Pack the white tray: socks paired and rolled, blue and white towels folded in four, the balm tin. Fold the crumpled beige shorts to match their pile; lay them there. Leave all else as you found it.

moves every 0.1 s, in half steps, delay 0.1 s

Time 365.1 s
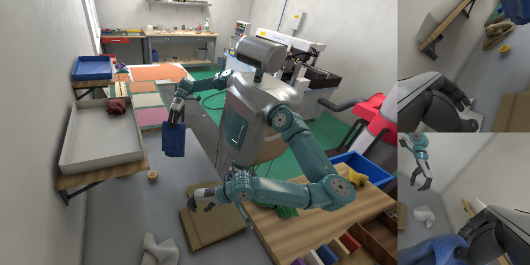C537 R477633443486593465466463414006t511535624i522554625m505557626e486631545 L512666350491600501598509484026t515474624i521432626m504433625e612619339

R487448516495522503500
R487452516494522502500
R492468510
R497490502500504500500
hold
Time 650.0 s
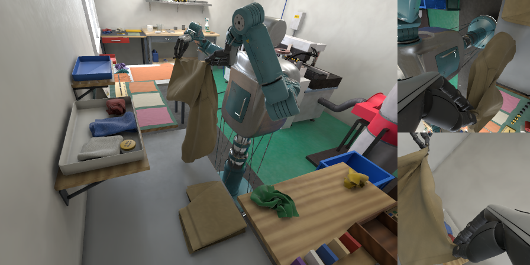C537 R476576528473586457458450424000t514537625i522549625m505552626e518582627 L514553436425542551436436458000t516465625i521450625m505453626e572570387

hold
hold
hold
hold
hold
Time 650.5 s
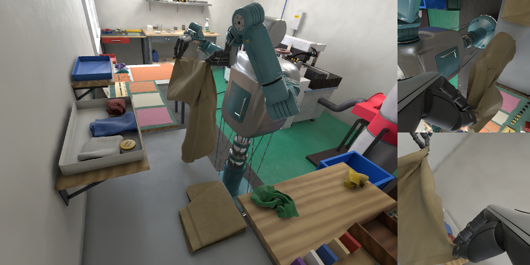C537 R476576528473586457458450424000t514537625i522549625m505552626e518582627 L514553436425542551436436458000t516465625i521450625m505453626e572570387

hold
hold
hold
R493510497 L499502498
R487518494 L497506499
R485522491 L494508499
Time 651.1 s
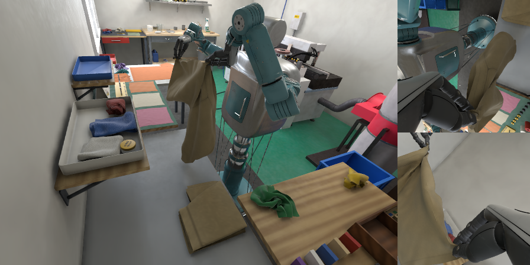C537 R475578527473586457458450424000t514537625i522549625m505552626e518583626 L513554435425542551436436458000t516465625i521450625m505453626e572571387

R485522491 L494510499
R485524491 L494510499
R483524489 L494510499
R483524489 L494512499
R483524489 L494514499
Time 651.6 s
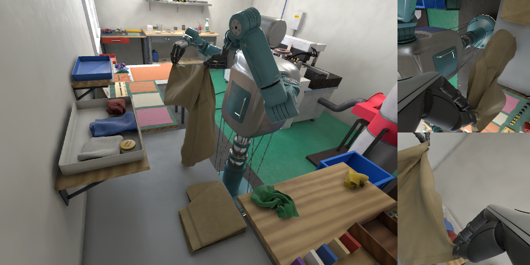C537 R470584524473586457458450424000t514537625i521549625m505552626e516585625 L512557435425542551436436458000t516465625i521450625m505453626e572572386

R483526489 L494514499
R482526488 L494514499
R482524488 L492514498
R482526488 L492516498
R482526488 L492516498
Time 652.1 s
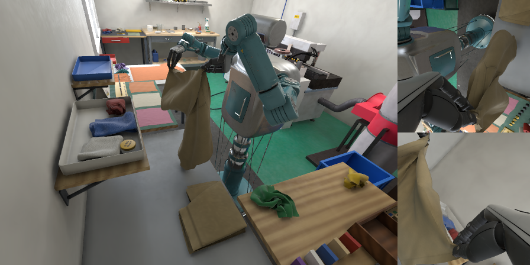C537 R465591521473586457458450424000t514537625i521549625m505552626e513587623 L510561435425542551436436458000t516465625i521450625m505453626e572575386

R481528486 L492516498
R481528486501504502500 L492516498
R481528486501506502500 L493516500
R483528485500506500500 L493516500
R482528483500508500500 L493516497
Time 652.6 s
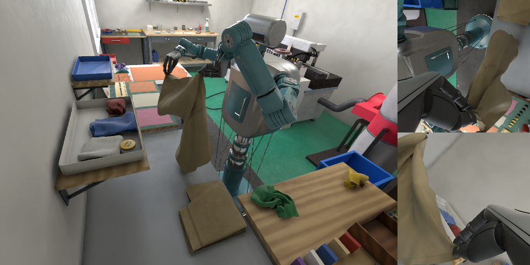C537 R460598517472586458456450426000t514537625i521549625m505552626e510591620 L507566435425542551436436458000t516465625i521450625m505453626e572578386

R481528482501508502500 L493516497
R481530482501508502500 L492514498
R481532482500506500500 L492514498
R481532482500506500500 L493514500
R478532481501508502500 L494512499
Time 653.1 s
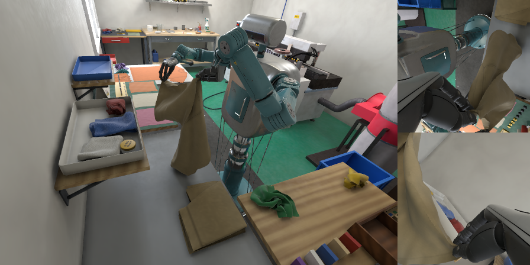C537 R455607512469586460451450428000t514537625i521549625m505552626e506596615 L505570434425542551436436458000t516465625i521450625m505453626e572580386

R478532478501508502500 L494512499
R478532478500506500500 L494510499
R478532478500506500500 L494510499
R478532478501508502500 L497508499e502502499
R481532479501508502500 L497506499e502498499
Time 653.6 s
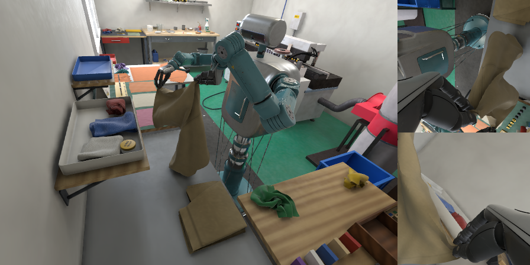C537 R449615507466587463447450431000t514537625i521549625m505552626e502602608 L504573434425542551436436458000t516465625i521450625m505453626e572582386

R488520486 Le502496499
L500500500
hold
hold
hold
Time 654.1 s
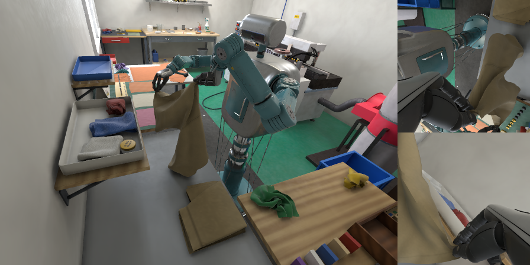C537 R447618505465586464446450432000t514537625i521549625m505552626e501604606 L503573434425542551436436458000t516465625i521450625m505453626e572582385

hold
B503500500
B514500500
B528501500
B538501500
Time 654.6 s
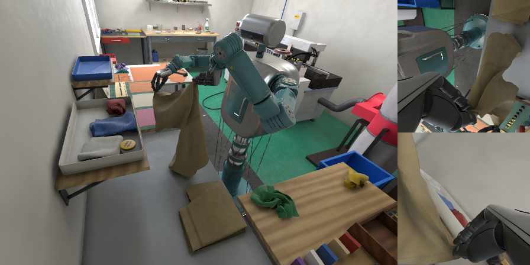C537 R443617503464586464446449433000t514537625i521549625m505552626e495604604 L499573432424542550436435458000t516465625i521450625m505453626e567582383

B538500500
B528500501
L508496504500502500500
hold
hold
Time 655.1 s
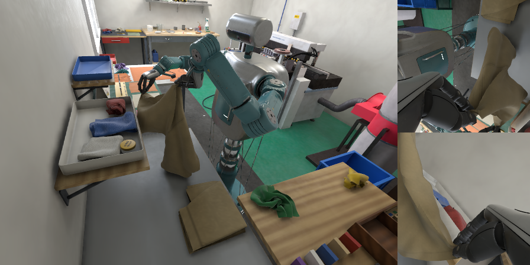C537 R430618497465587464446450432000t514537625i521549625m505552626e484604599 L486574426425542551435436459000t516465625i521450625m505453626e555582378

hold
hold
hold
hold
hold
